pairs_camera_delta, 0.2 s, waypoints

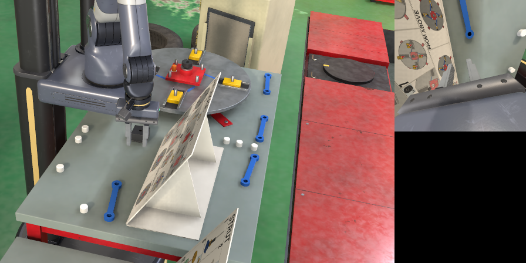R -166 26 1515, -9 82 57, -100 -9 -2, 32. Base. Camera 1011, 9 -83 -56

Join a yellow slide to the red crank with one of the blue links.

position x=-24 y=+49 z=-33 rotation rx=-0.6 ry=+0.0 rz=-0.1
